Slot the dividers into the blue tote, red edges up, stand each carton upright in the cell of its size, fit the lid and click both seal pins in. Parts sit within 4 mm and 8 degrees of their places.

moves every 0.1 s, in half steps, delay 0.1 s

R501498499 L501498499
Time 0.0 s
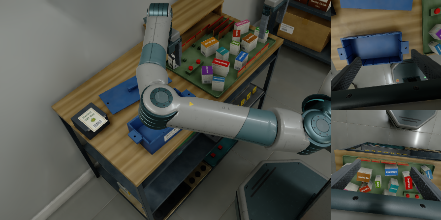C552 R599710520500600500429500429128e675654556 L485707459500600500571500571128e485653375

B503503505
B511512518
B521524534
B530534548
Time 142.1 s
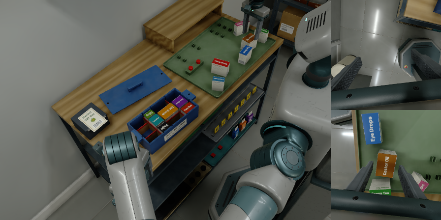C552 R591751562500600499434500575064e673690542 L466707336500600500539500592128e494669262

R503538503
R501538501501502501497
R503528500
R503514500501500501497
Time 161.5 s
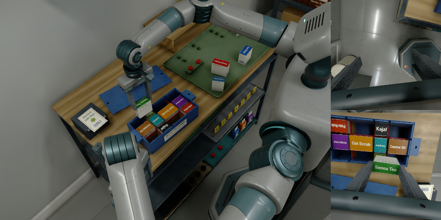C552 R456731438502600500424501435066e519662492 L465707336500600500539500592128e494669262

R481514485
R494508497500498503500
hold
R501500501
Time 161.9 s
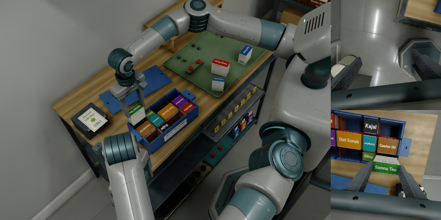C552 R452733435501600500427500432066e518663489 L465707336500600500539500592128e494669262

hold
hold
hold
hold
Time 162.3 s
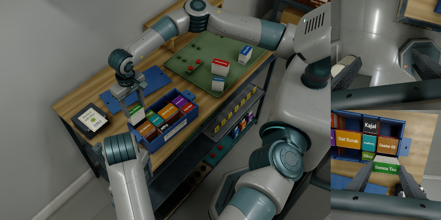C552 R452734435500600500427500432066e518663489 L465707336500600500539500592128e494669262

hold
R506496503
hold
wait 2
R503498503
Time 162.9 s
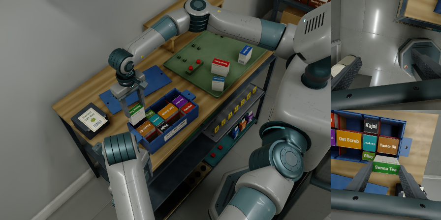C552 R452733435500600500427500432066e518663490 L465707336500600500539500592128e494669262

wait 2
R503508500
R503518500
R501534499
R503542500
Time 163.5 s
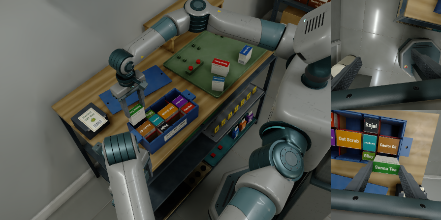C552 R452735436500600500427500432066e518665490 L465707336500600500539500592128e494669262

R503540500
R501532501
R501524501
R503524500
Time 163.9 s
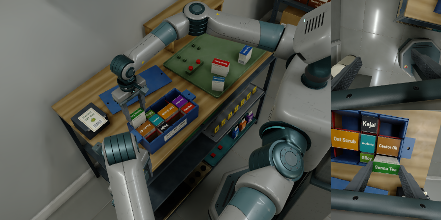C552 R452742436501600500427500432066e517668490 L465707336500600500539500592128e494669262

R503538500e497522497
R504554501e496528496
R504548501
hold
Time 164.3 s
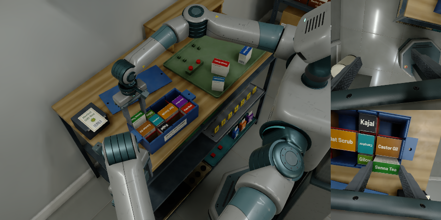C552 R452748436501600500427500432066e517672490 L465707336500600500539500592128e494669262

hold
hold
hold
hold
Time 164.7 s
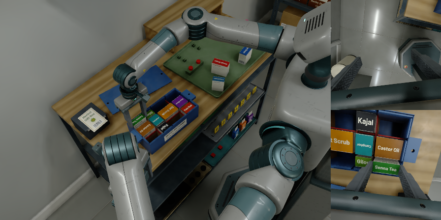C552 R452751435500600500427500432066e517673490 L465707336500600500539500592128e494669262

R501498501500500500508
hold
hold
hold
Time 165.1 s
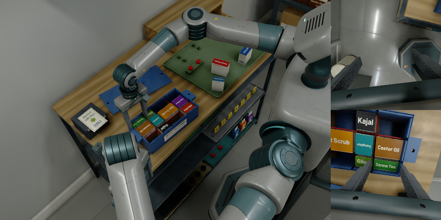C552 R452751435501600500427500432074e517673490 L465707336500600500539500592128e494669262

R506484503
R512460508
R532448524
R564454548499498501500
R592470571499496501507
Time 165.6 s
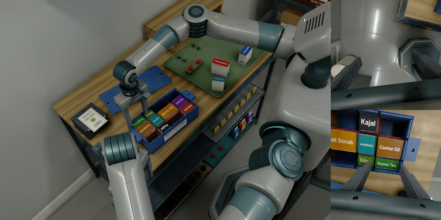C552 R454746437500600500427500432074e519669495 L465707336500600500539500592128e494669262

R608484584500494500500
R615492588
R617498589500494497500
R618498590e586492607
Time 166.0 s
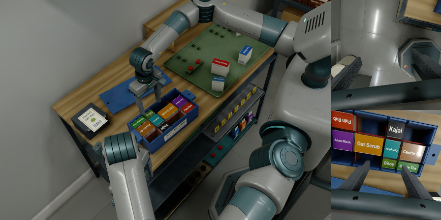C552 R470743450499600500429499430081e531666514 L466707336500600500539500592128e494669262

R618498590499494499500e590490600
R619498589
R619500589500494497500
R618500590500494497500
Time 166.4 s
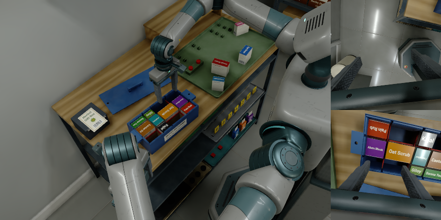C552 R489743465499600499431499428081e547664531 L465707336500600500539500592128e494669262

R618500590
R618498590501496499500
R618498590501496499500e626502573
R618498590501494499500e631506567
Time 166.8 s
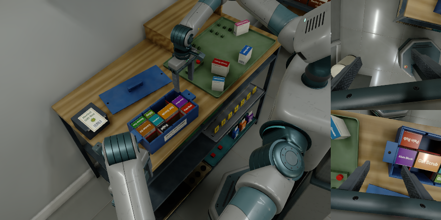C552 R507743479499600500433499426081e566665544 L465707336500600500539500592128e494669262

R618500590499494499500e641504560
R618500590499494499500
R617500589
R617498589501496499500
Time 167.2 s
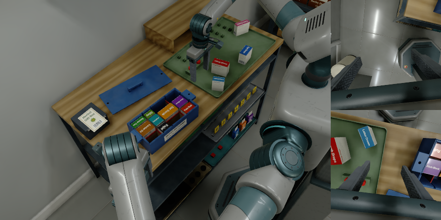C552 R525743494499600499435499424081e590666554 L466707336500600500539500592128e494670262

R617498589501494499500
R618500587
R618500587501494499500
R617500586e667524496
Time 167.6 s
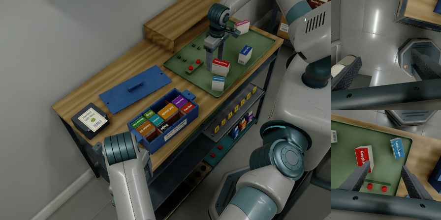C552 R544743509500600499437499422081e617671558 L466707336500600500539500592128e494669262

R615498588501494499500
R615498588
R615498588500494497500
R617504586
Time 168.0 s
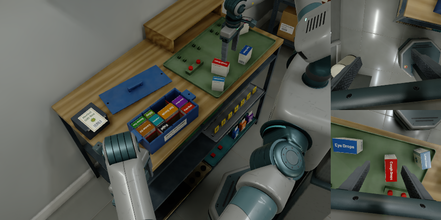C552 R562743523500600500440499420081e644676555 L466707336500600500539500592128e494669262

R617510586501496499500
R601524574500496500500
R573540554
R544544532
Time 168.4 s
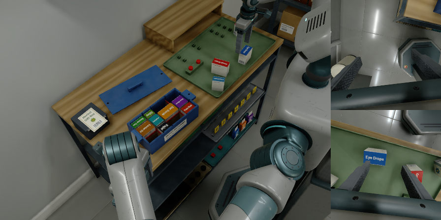C552 R579745536500600499442499419081e665681547 L466707336500600500539500592128e494669262

hold
hold
hold
hold
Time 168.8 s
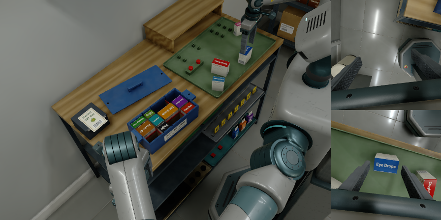C552 R583750539500600499442499419081e668682545 L465707336500600500539500592128e494669262

hold
hold
R500500497
R498500496
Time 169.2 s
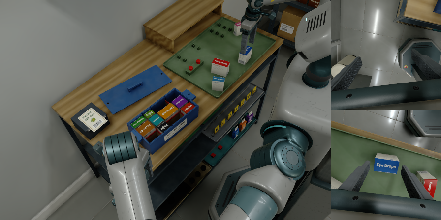C552 R583750539500600499442499419081e668682545 L466707336500600500539500592128e494669262

hold
hold
hold
hold
R500510500500500500497
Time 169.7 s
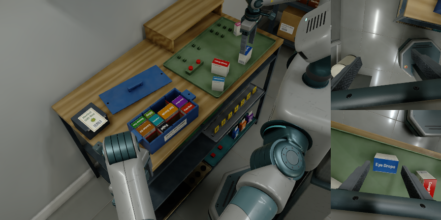C552 R583751539500600499442499419081e667682546 L466707336500600500539500592128e494669262

R500520500
R500528500
R500528500501500501497
R500520500
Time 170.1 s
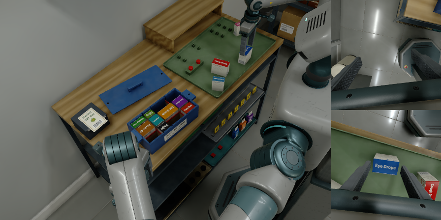C552 R582754539500600499442500419075e667682546 L466707336500600500539500592128e494669262

R500510500501500501497
hold
R501498499500500500497
hold
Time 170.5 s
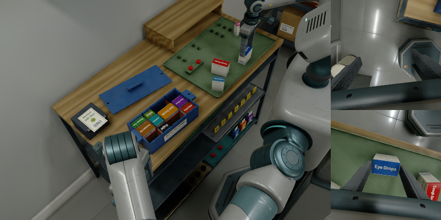C552 R582756539500600500442500419069e667682546 L466707336500600500539500592128e494669262

R501498499500500500497
hold
R501498499500500500497
hold
R503494500
R501470499
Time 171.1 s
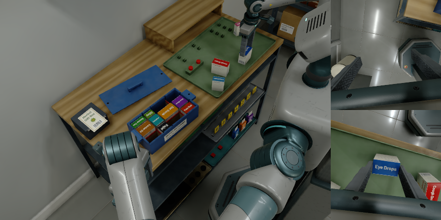C552 R582756539500600500442500419066e667682546 L466707336500600500539500592128e494669262

R500440500
R499402499
R495380493
R476380473
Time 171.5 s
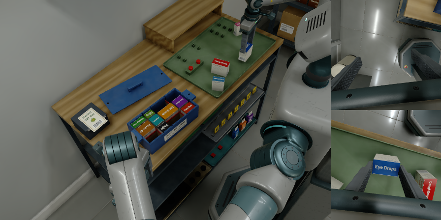C552 R582746539500600500442500419066e666681546 L466707336500600500539500592128e494669262

R456398448500502500500
R429434423500504500500
R414464407e377454544 Le499502501
R407486397499504499500e360448542
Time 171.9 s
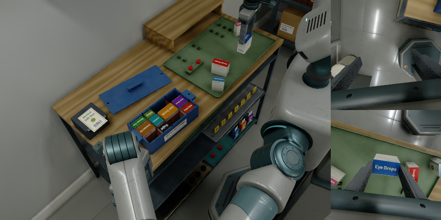C552 R574731531500600500441500419066e653676552 L466707336500600500539500592128e494669262

R404494395500506500500e350444536
R404498392500506500500e343446529
R402500393500506500500e335448519
R402500393
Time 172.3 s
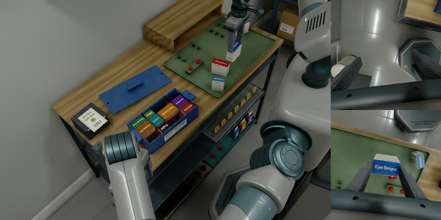C552 R559730514500600501438501421066e628667557 L466707336500600500539500592128e494670262

R401500392499504501500
R401498392499504501500
R402498391499506501500e328468474
R404500392499506501500e331468461
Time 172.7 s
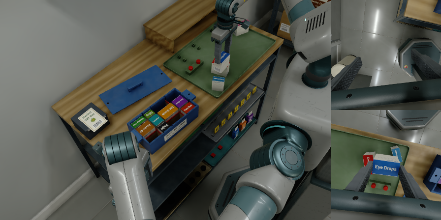C552 R543730497501600501437501423066e600661555 L465707336500600500539500592128e494670262

R401500392e338468451
R402500393499504501500
R402498393499506501500
R402498393
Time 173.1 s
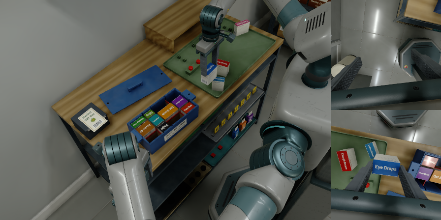C552 R526730480501600501434501425066e573656546 L465707336500600500539500592128e494670262

R402498393499506501500e365488422
R404498395e374488416
R404498395499504501500e380488408
R404498395499504501500
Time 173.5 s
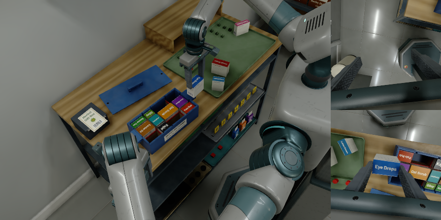C552 R511730463501600500432501427066e552654532 L465707336500600500539500592128e494670262

R403498396499506501500
R403498396
R403498396500506503500
R403498396
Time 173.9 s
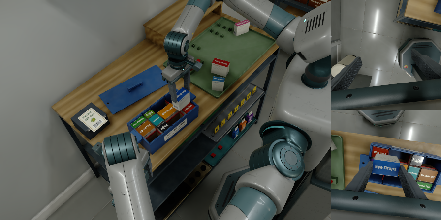C552 R495730446502600500430501429066e535654516 L465707336500600500539500592128e494670262

R404498395499506504500e421506386
R403498396e426506380
R406500399500504503500
R419508414500504503500
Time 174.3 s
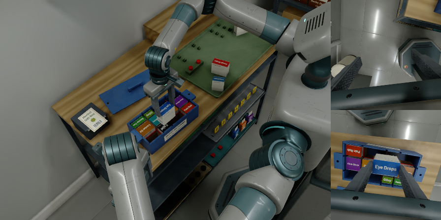C552 R479730428501600500428501431066e523655497 L465707336500600500539500592128e494670262

R438516434
R463518463
R484514485
hold
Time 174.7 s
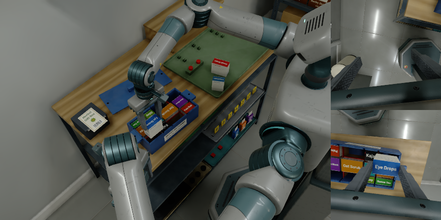C552 R469733418501600500427501432066e518658487 L465707336500600500539500592128e493670262

hold
hold
hold
hold
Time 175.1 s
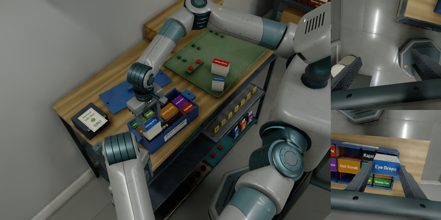C552 R468733417500600500427500432066e518658487 L465707336500600500539500592128e494670262

hold
R504498504
hold
hold
hold
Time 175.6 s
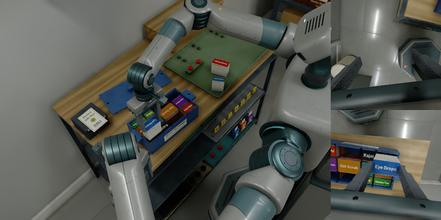C552 R469734418500600500427500432066e518658487 L465707336500600500539500592128e493670262

hold
R504508498
R503518497
R503532497
R503540497
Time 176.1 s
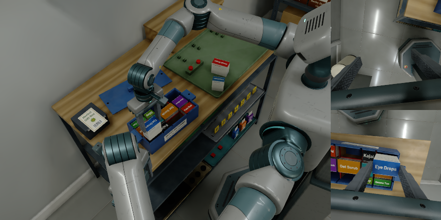C552 R469735417500600500427500432066e518660487 L465707336500600500539500592128e493670262

R503540500
R504534501
R504526501
R503522500
